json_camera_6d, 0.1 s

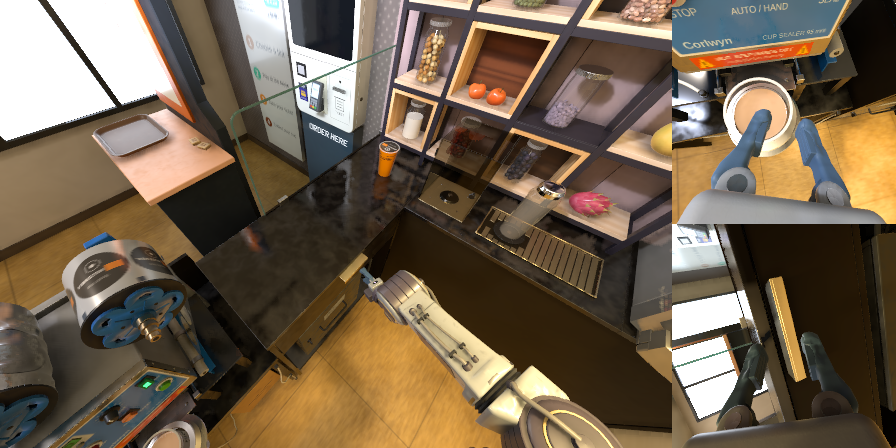R 110 193 856, -43 -41 81, 30 78 55, 35. L -372 521 498, -38 -2 93, 90 -26 36, 26. Base. Camera 959, 0 -62 -79
{"right": {"position": [0.110, 0.193, 0.856], "rotation": [0.853, -0.478, 0.210, 0.301, 0.779, 0.550], "gripper": 0.035}, "left": {"position": [-0.372, 0.521, 0.498], "rotation": [-0.233, -0.966, -0.112, 0.897, -0.258, 0.359], "gripper": 0.026}, "base": [0.000, 0.000, 0.000]}

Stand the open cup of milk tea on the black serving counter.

{"right": {"position": [0.110, 0.193, 0.856], "rotation": [0.853, -0.478, 0.210, 0.301, 0.779, 0.550], "gripper": 0.035}, "left": {"position": [-0.372, 0.526, 0.498], "rotation": [-0.256, -0.957, -0.136, 0.887, -0.288, 0.361], "gripper": 0.026}, "base": [0.000, 0.000, 0.000]}
